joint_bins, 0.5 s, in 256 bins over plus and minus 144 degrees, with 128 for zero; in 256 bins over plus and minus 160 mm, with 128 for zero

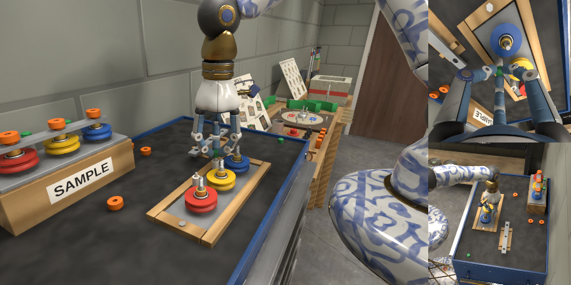R joints 27 35 65 106 -36 63 -70, 464 155 69, 0 0 -100, -51 86 0, 12, tips 0 -14 146, 11 6 147, -13 7 146. Torso joints 574. Base. Camera 234 569 295, 45 -79 -41, -87 -50 1

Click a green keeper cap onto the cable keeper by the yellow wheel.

128 128 127 128 127 127 128 0 128 128 128 128 128 128 128 128 128 128 128 128 128
